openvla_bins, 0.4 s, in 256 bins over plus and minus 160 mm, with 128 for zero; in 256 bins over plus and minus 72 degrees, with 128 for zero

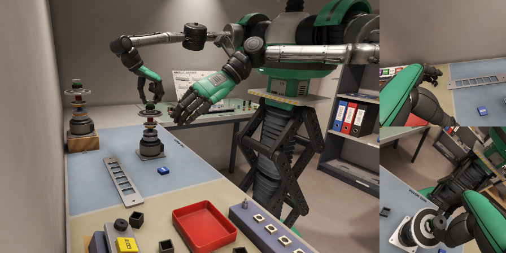R -152 -100 871, -4 95 31, 87 -12 48, 23, tips 15 27 124, 24 65 125, 6 65 125, -10 43 56, -22 42 51. L 5 -38 620, -37 71 60, 73 -17 66, 96, tips 15 12 123, 21 -106 124, 4 -106 125, -13 -107 122, -28 -104 102. Base. Camera 408, 5 -95 -31

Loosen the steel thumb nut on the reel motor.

128 128 128 126 184 147 80 128 122 129 128 133 128 128 133 129 128 128 128 128 128 128 128 128 128 128 128 128 255 128 128 128 128 128 128 128 128 128 128 128 128 128 128 128 128 128 128
